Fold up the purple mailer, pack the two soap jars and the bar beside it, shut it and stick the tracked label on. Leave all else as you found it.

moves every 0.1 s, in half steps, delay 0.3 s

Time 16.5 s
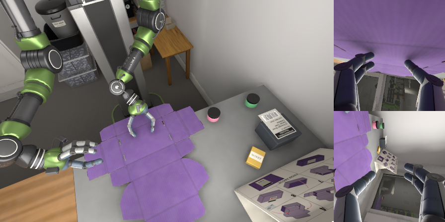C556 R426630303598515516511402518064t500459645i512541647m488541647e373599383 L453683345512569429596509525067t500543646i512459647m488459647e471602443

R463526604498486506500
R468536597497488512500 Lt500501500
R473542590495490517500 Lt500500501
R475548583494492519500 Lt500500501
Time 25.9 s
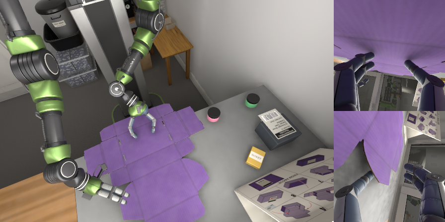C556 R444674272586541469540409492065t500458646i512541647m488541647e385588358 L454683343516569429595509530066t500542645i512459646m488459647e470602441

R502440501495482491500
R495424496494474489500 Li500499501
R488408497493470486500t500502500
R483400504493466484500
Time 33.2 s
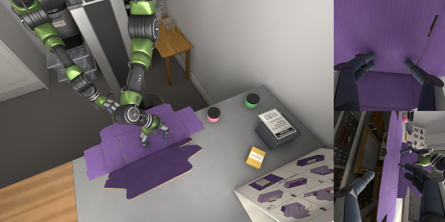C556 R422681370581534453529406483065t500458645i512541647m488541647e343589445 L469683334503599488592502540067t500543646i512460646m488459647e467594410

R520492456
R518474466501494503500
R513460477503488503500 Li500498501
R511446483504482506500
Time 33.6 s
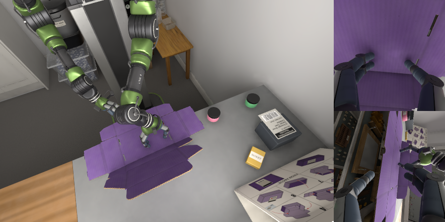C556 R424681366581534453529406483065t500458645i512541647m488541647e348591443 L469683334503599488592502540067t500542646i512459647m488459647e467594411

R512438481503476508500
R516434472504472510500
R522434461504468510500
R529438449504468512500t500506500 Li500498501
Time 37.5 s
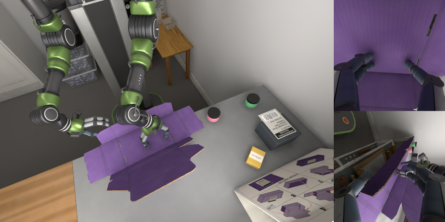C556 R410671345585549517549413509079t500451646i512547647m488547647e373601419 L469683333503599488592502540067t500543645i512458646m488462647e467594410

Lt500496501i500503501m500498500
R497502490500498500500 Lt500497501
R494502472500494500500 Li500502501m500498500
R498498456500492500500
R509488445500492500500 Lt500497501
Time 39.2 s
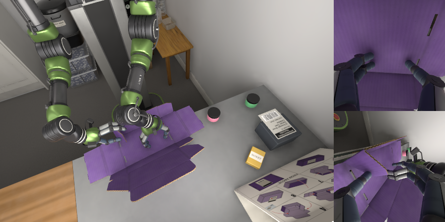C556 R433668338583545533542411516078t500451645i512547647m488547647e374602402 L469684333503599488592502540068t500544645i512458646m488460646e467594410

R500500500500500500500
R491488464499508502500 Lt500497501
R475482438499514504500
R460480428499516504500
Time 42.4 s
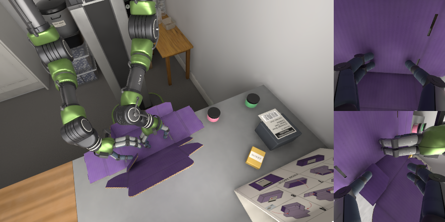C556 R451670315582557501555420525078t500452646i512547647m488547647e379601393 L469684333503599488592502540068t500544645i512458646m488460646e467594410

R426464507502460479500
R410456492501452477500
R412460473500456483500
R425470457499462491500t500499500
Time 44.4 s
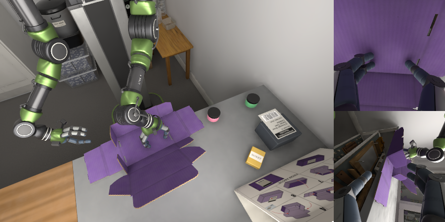C556 R386678338597523503523403501078t500451646i512547647m488547647e370602401 L469684333503599488592502540068t500544645i512458646m488460646e467594410

L501520509
L501508509
L498494510
L484492513497498501500t500498501i500501501m500499500
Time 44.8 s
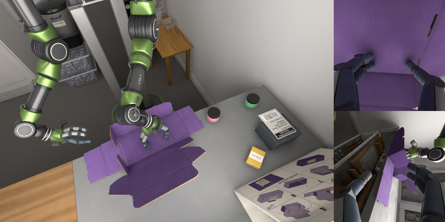C556 R386678338597524503524403501078t500451646i512547647m488547647e370602401 L469684333503599488592502540068t500544645i512458646m488460646e467594410

L467492519496494500500t500501500i500499500m500497500
L445492523492490499500t500503500i500497500m500496500
L432494529490488498500t500503500i500497500m500496500
L423496530491486496500
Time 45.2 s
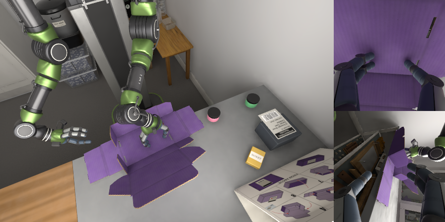C556 R386678338597524504524403500078t500451646i512547647m488547647e370602401 L467683334503599487591503541066t500542646i512459647m488460646e467595413

L421496531491486496500
L419496530491486496500i500499500
L423496532491486496500
L431496528493488497500
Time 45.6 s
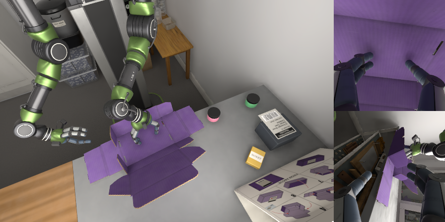C556 R386678338597524503524403501078t500451646i512547647m488547647e370602401 L455682339506598482588503548072t500545645i512457647m488456646e463596417

L440498526492490499500
L457504526
L471508529
L483508527500498500500
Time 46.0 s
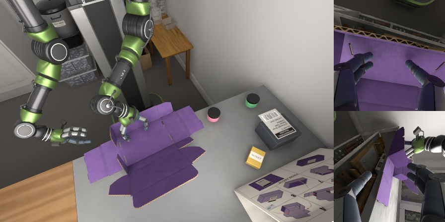C556 R386678338597524504524403501078t500451646i512547647m488547647e370602401 L443681343510597478584504554072t500545646i512456647m488456646e460596419

L491506522
L494502519500504500500
L498500521500508500500
L500500522500512500500t500501500
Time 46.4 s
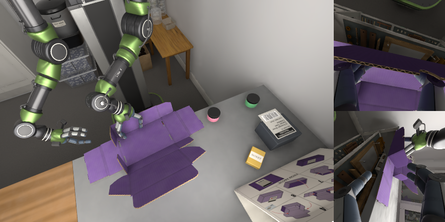C556 R386678338597524504524403501078t500451646i512547647m488547647e370602401 L439683347510597477583504555072t500545646i512456647m488456646e459596421

L503500520500512500500
L502500516
L501500507
L506498490
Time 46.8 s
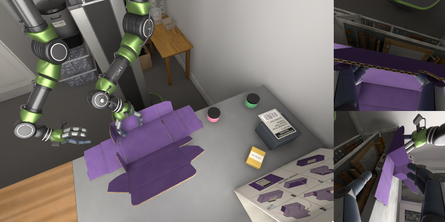C556 R386678338597524504524403501078t500451646i512547647m488547647e370602401 L439683350509597476586504550072t500545645i512456647m488456646e460598424

L515496474t500497500i500503500m500503500
L528494468502502501500t500492500i500506500m500506500
L542494470504504501500t500484498i500512499m500512499
L557494471506508502500t500497500i500503500m500503500
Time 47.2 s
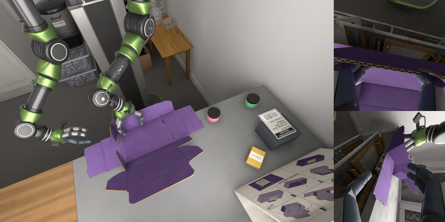C556 R386678338597524504524403501078t500451646i512547647m488547647e370602401 L440683349508597476587504549072t500545646i512456647m488456646e461598424

L568496469507510503500t500505500i500497500m500497500
L578496467509510504500
L583496464509510504500
L583496464509510504500
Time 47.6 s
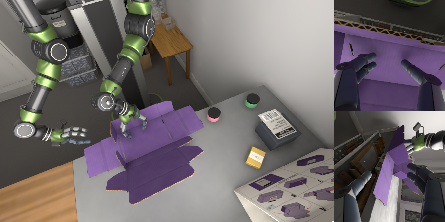C556 R386678338597524504524403500078t500451646i512547647m488547647e370602401 L448682344506598479589504546059t500538645i512462646m488462646e462597421

L579496465507512503500
L570496470507510503500
L559498476506508500500
L540508486
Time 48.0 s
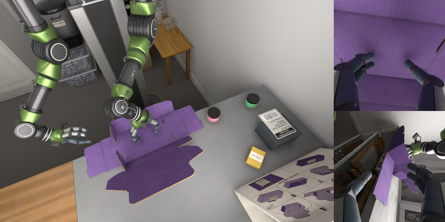C556 R386678338597524503524403500078t500451646i512547647m488547647e370602401 L461681338503599485591504540066t500542645i512459646m488459646e466596417

L522518494
L509522499500502500500
L502520501
hold
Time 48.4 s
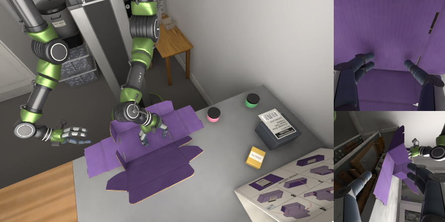C556 R386678338597524503524403501078t500451646i512547647m488547647e370602401 L468683334502599487593503537066t500542645i512459646m488459646e467595413

L501516503t500500501
R503500499
Li500499501
L501514503
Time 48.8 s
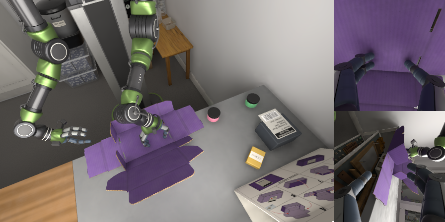C556 R386678338597524503524403501078t500451646i512547647m488547647e370602401 L469683334503599488593502537066t500542645i512459646m488459646e467594412

hold
R510506485
R525520458500496500500 Lt500499501
R537522439500494500500
R540514438 Li500499501
R531496454 Lt500499501
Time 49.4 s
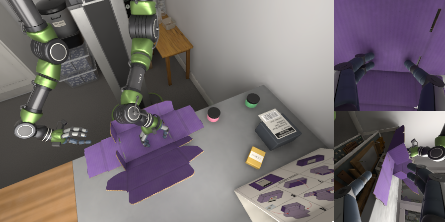C556 R388679336597524504524403501078t500451646i512547647m488547647e369602398 L469683334503599488593502537066t500542645i512459646m488459646e467594412

R521478474
R513464490
R510456497 Lt500499501
R512444503500496500500 Li500498501
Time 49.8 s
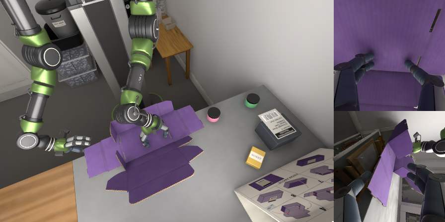C556 R393680327597524506523403501078t500451646i512547647m488547647e367601391 L469683334503599488593502537066t500543645i512460646m488459646e467594412

R520432508501494498500
R532422511498488495500 Lt500499501i500498501
R550418509491484490500t500501500
R564422506486480486500 Li500498502
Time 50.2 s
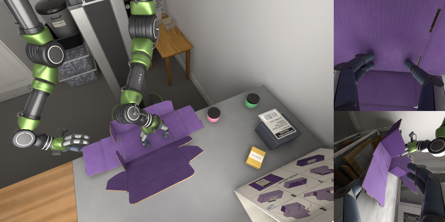C556 R394673327597524507524403501079t500451646i512547647m488547647e369601394 L469683334503599488593502537066t500542646i512459646m488459646e467594412

R578430505484476485500t500502500
R584440510484476487500 Li500497502
R587452513487476488500t500502500 Li500497501
R586464517492476493500t500502500
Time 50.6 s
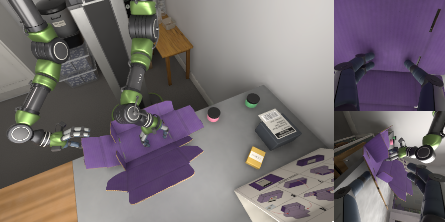C556 R403659328597519516518402510080t500450645i512547647m488547647e371602400 L469683334503599488593502537066t500542646i512460647m488459646e467594412

R581474517495478496500t500502500
R569482515498482499500
R551490512498484499500
R531486508499488502500t500502500i500499500m500499500 Li500497500
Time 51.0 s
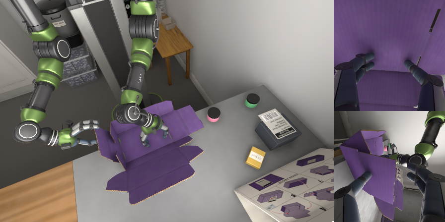C556 R417652331594517528512402517078t500451645i512547647m488547647e372602401 L469683334502599488593502537066t500542646i512460647m488459646e467594412

R513476505498492506500
R504458501496496511500t500503500 Lt500499500
R504444501491500518500t500510500i500493500m500493500 L501516503i500497500
R511434504488502525500t500517499i500488499m500488499 L501508503
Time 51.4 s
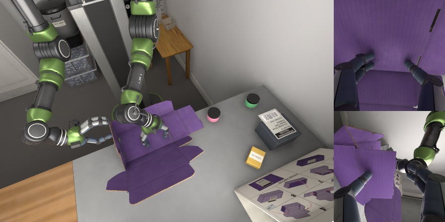C556 R424649332592518535512403519077t500452645i512547647m488547647e373602400 L469683334503599488593502537066t500542646i512459647m488459646e467594412

R520430508486504531500t500526496i500480498m500480498 L501494503
R533446513484504535500t500520496i500483498m500483498 L502466505i500497501
R545476518483506536500t500492502i500503501m500503501 L506428513
R554512522479508541500t500484503 L516400526494498510500t500507500i500495500m500493500
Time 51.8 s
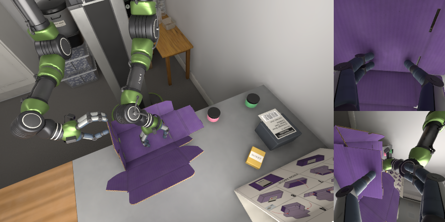C556 R424641333589529534522405524056t500464645i512538646m488538646e373602403 L469683334503599488593502537066t500542645i512459646m488459646e467594412

R559540524474510548500i500509501m500509501 L531392540488496523500
R562562523470512555500t500495500 L553394560481492542500
R560580517465514561500 L579396581475490557500
R555588513462514562500 L596420605471488566500
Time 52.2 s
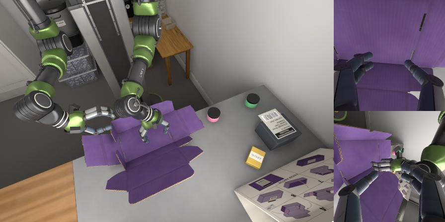C556 R431639334581552527543416531054t500464645i512535647m488535647e372602408 L470672336500599486593506537073t500545646i512454647m488456646e469597418

R546590510463512561500 L600462622470488570500
R538588507464512557500 L591504633468488569500
R533590504466512558500 L561544643468488569500
R528590505467512556500 L524570645468486569500
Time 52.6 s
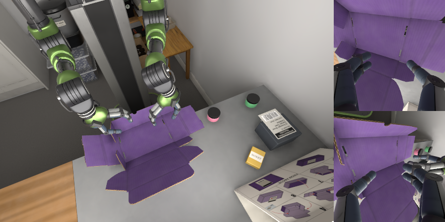C556 R441655337556583507574446541059t500461645i512537647m488537647e371602409 L485657351466589471581544539079t500548646i512452647m488453646e475602445

R525582503469512550500 L488578631470486564500
R518574503474510543500 L462572605475488552500
R510568502483506527500 L451552564483492532500
R504562501 L446534528491496516500
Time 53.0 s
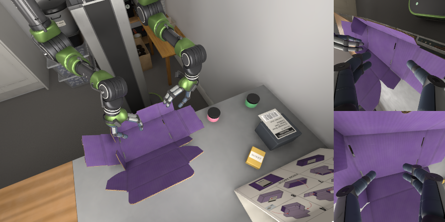C556 R446670337527595488588480542059t500461645i512537647m488537647e378602402 L491666374437563455553577534079t500548646i512452647m488453646e466601461

R499552502 L451518500
R497540501 L458510487
R497528501500500500500 L473506487
R500520500
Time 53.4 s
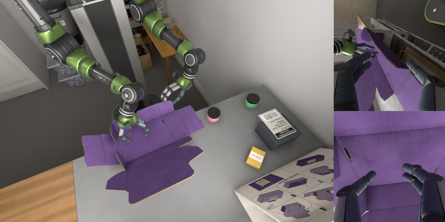C556 R447681337515597480591494541059t500461645i512537647m488537647e385601399 L483673381430550448540587529079t500548646i512452647m488453646e460599464

R499518502
hold
R497516501t500500501
Ri500501501
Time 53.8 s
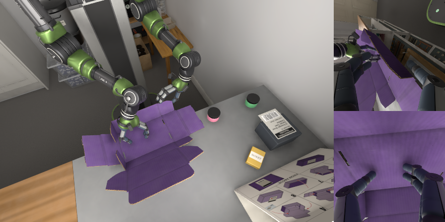C556 R447683337514597479591496541059t500461645i512537646m488537647e386601398 L480673380430550448540587529079t500548646i512452647m488453646e461599465

hold
Rt500500502i500502501
L502496494
L508492486500502500500
L516484472
Rt500500501 L522476457499504502500
Ri500502501 L517470440499506502500
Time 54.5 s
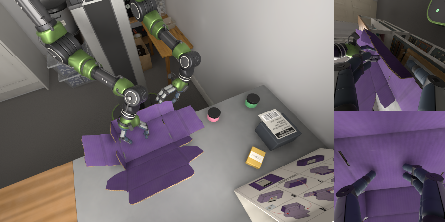C556 R447683337513597479591496540058t500461645i512537646m488537647e386601398 L480673379430550448540587529079t500548646i512452647m488453646e461600465

L509466428499510504500
L491470421497512503500
Ri500503501 L469476421497512503500
L448486432497512503500
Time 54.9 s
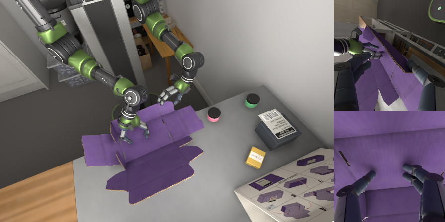C556 R447683337513597479591496540058t500461646i512537646m488537647e386601398 L483669372429549450540587528079t500549646i512452647m488453646e467601459

L431496447496510505500
L424506470498512506500
L423514488498512506500
L429520504499514504500
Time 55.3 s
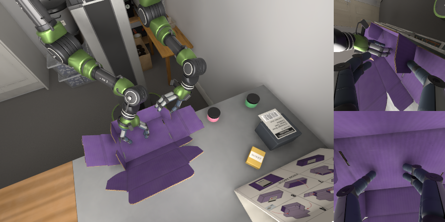C556 R447683337513597479591496540058t500461646i512537647m488537647e386601398 L477666360424547455541588524080t500549646i512452647m488453646e472602454

L438524516499512504500
Ri500504501 L455520516499510502500
L474512511
Rt500499501 L505498498500500500500
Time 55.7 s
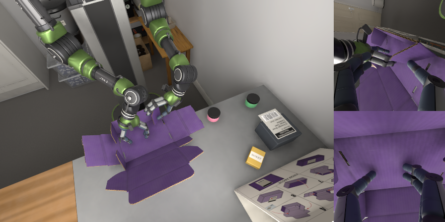C556 R447683337513597479591496540058t500461646i512537647m488537647e386601398 L466667358421545459540589520080t500549646i512452647m488453646e473602454

L536486484501492498500t500500499
L564476480501486498500
L582474490501484496500
L595476504499490493500
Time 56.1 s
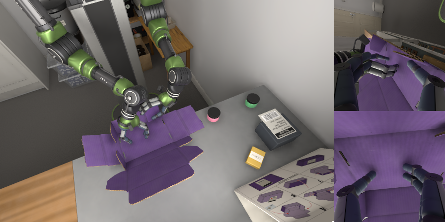C556 R447683337513597479591496540058t500462646i512537647m488537647e386601398 L461670360419544462540590518079t500549646i512452647m488453646e472602455

L608480515495500491500t500500501
L625482505490508487500
L642484479485514483500
Ri500505500 L642500436482518480500
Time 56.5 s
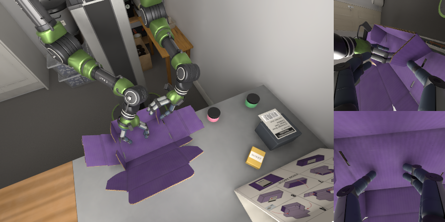C556 R447683337513597479591496540058t500462646i512537647m488537647e386601398 L475665359423546456541589521079t500549645i512452647m488453646e472602453

L624526395480518479500
L594546374482518480500
L567556376484516481500
Rt500498500i500503501 L531548400489512485500
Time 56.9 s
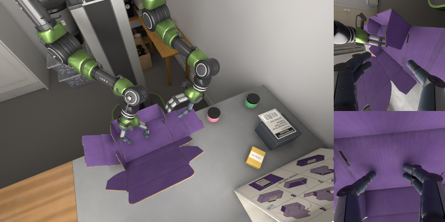C556 R447683337513597479591496540059t500462646i512538647m488537647e386601398 L498664354424549458550586510079t500549646i512452647m488453646e482601439

L492528434
L462510461
Rt500499501 L449500477
L452486496
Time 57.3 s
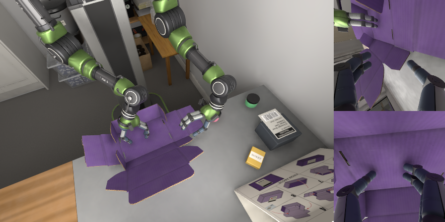C556 R447683337513597479591497540059t500461645i512538646m488537647e386601398 L508672336424551460557582498079t500549646i512452647m488453646e493597424

Ri500503501 L464468516501500503500
L466452532502500505500
L458444539503500510500
L441450535501494509500
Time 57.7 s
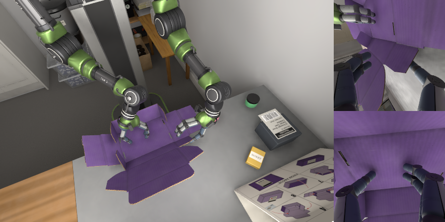C556 R447683337513597479591496541059t500461645i512538646m488537647e386601398 L502672331425553460559581497079t500549646i512452647m488453646e491597422

L423462525499484508500
L411484507500474506500
L407502491500468504500
Rt500499502 L412520473504464500500
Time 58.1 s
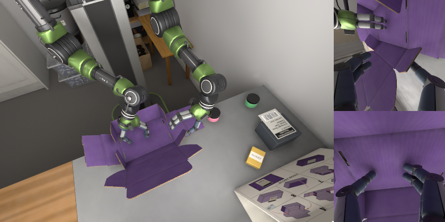C556 R447683337513597479591496540059t500461645i512538646m488537647e386601398 L494664337424550459556583499081t500550646i512452647m488453646e483601434

L425532461509462495500
Ri500502501 L440538450513460490500t500499499
Ri500502501 L457540446513460488500
L471532454511468489500
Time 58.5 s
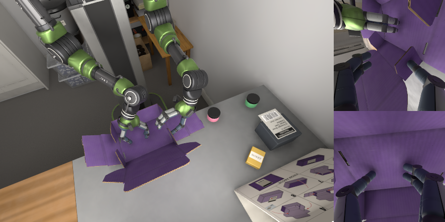C556 R447683337513597479591496540059t500461646i512538647m488537647e386601398 L479664336432550447554584510080t500549646i512452647m488453646e477602442

Ri500502501
L503498503497502501500
L521476539489526511500
Rt500499500 L545460559485542516500t500500501
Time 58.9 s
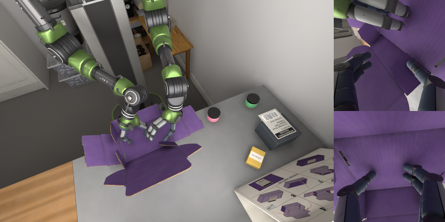C556 R447683337513597479591497540059t500461646i512538647m488537647e386601398 L473670328447558438555579527079t500548645i512452647m488453646e477601439

L567452559483548515500
Ri500501500 L579460545487544510500
L583474525492536503500t500501500
L570486513503520508500t500509500i500491500m500491500
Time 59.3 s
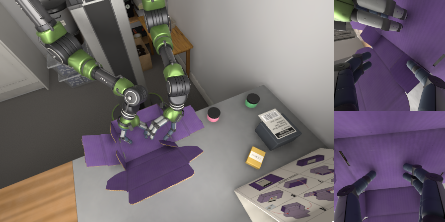C556 R447683337513597479591496540059t500461646i512538647m488537647e386601398 L476666333436552443554583516079t500548645i512452647m488453646e477602442

Rt500499501 L549492507514502519500t500515500i500486500m500485500
L529494507524486531500
Ri500501501 L519494507532476543500m500493500
L518494509538468550500
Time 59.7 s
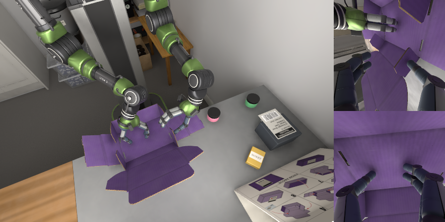C556 R447683337513597479591496540059t500461645i512538646m488537647e386601398 L489662338425547454551586504089t500553646i512448647m488448647e482601436

L520492508544464556500
L517494505546460562500
L510494497549458567500
Ri500501501 L499498491552456570500
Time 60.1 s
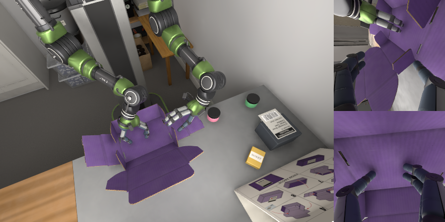C556 R447683337513597479591496541059t500461645i512538647m488537647e386601398 L493661339421537451528593526108t500563646i512439647m488438647e487599431

L489502485553456571500
L481506484553456571500
Rt500500501 L476508484552456570500
L475508486552456570500
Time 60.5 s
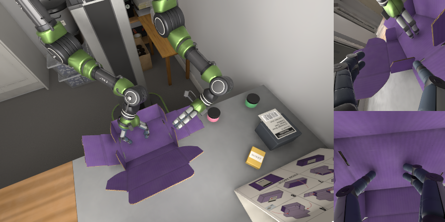C556 R447683337513597479591496541059t500461645i512538647m488537647e386601398 L494660339423523440484583553108t500563646i512439647m488438647e493597425

L477508487549458567500
L477508487546460564500
L479508487543464558500
L480506490539466552500
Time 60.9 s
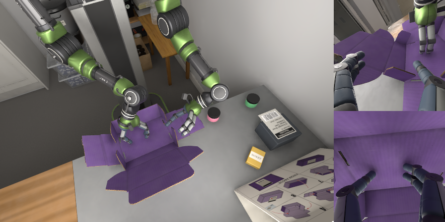C556 R447683337513597479591496541059t500461645i512538647m488537647e386601398 L491660336433514427441550564108t500563646i512439647m488438647e495596422

L482506491535470546500
L485504494525478534500
L491502496513488520500
hold
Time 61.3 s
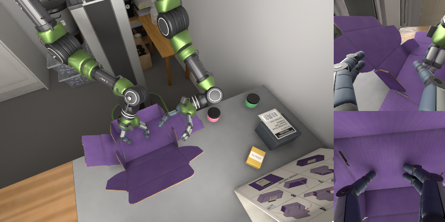C556 R447683337513597479591496541059t500461645i512538647m488537647e386601398 L488662334445513418418511556108t500563646i512439647m488438647e494596423

hold
hold
L495500496m500501500
Rt500500501i500501500 L479504477t500498500i500501500m500502500
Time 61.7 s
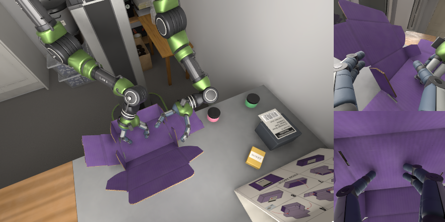C556 R447683337513597479591496541059t500461645i512538647m488537647e386601398 L487662333450514415414496550108t500563646i512439647m488438647e493597423

Ri500501500 L462508459t500493501i500505501m500506501
Ri500500501 L464518466t500498500i500501500m500502500
Ri500500501 L472524489t500504500i500497500m500497500
L480520512500502500500i500496499
